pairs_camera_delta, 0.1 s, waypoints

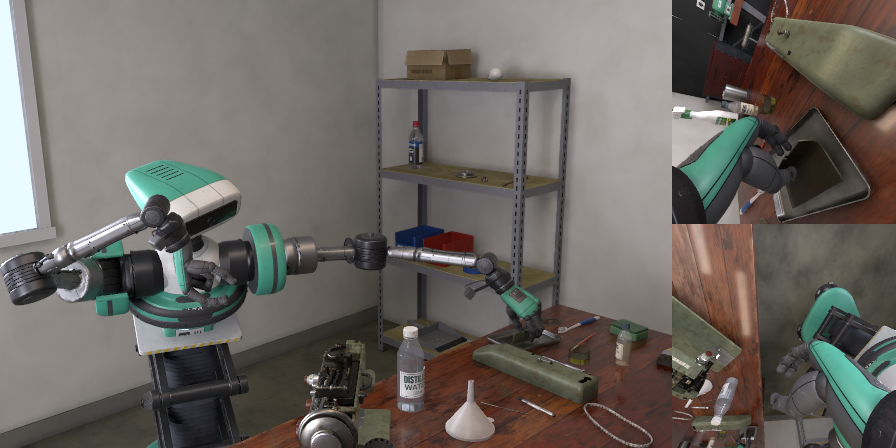R -234 140 1518, 90 37 23, -42 86 30, 30, tips 15 24 124, 24 69 125, 6 69 125, -10 40 66, -22 39 60. L 525 300 1966, 31 82 47, -58 -23 78, 24, tips 15 -27 124, 23 -66 125, 6 -66 125, -10 -40 62, -21 -39 57. Camera 794, -2 -97 -23

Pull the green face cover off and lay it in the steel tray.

R: position x=+1 y=+0 z=+0 rotation rx=+0.5 ry=+0.1 rz=+0.3 grip=-1 thumb thumb_x=+0 thumb_y=+0 thumb_z=+0 index index_x=+0 index_y=-1 index_z=+0 middle middle_x=-1 middle_y=-1 middle_z=+0 ring ring_x=+0 ring_y=+1 ring_z=-1 little little_x=+0 little_y=+0 little_z=+0 | L: position x=+0 y=-5 z=-1 rotation rx=-0.2 ry=+0.1 rz=-0.4 thumb thumb_x=+0 thumb_y=+0 thumb_z=+0 index index_x=+0 index_y=-1 index_z=+0 middle middle_x=+0 middle_y=+0 middle_z=+0 ring ring_x=+0 ring_y=+0 ring_z=+3 little little_x=+0 little_y=+0 little_z=+2
